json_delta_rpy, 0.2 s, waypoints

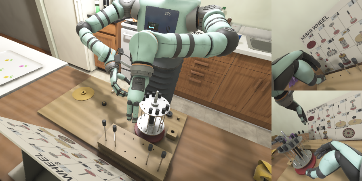R 474 43 144, -15 88 -45, 98 8 -18, 40, tips 13 13 105, 18 66 105, 3 66 105. L 649 155 216, 5 0 -100, -91 -42 -4, 22, tips 12 -22 104, 17 -56 105, 3 -57 106. Base. Camera 914 287 541, -71 -34 -62, -48 87 7

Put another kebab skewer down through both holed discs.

{"right": {"position": {"x": -0.3, "y": -0.7, "z": 0.1}, "thumb": {"thumb_x": 0.1, "thumb_y": 0.1, "thumb_z": 0.0}, "index": {"index_x": 0.0, "index_y": 0.6, "index_z": 0.0}}, "left": {"position": {"x": 23.4, "y": -35.3, "z": -17.7}, "rotation": {"roll": 0.2, "pitch": 2.1, "yaw": -7.5}, "thumb": {"thumb_x": 0.1, "thumb_y": 0.3, "thumb_z": 0.0}, "index": {"index_x": 0.0, "index_y": 0.1, "index_z": 0.0}, "middle": {"middle_x": 0.0, "middle_y": -0.1, "middle_z": 0.0}}, "base": {"forward": 0.0, "left": -0.1, "turn_left": 0.0}}
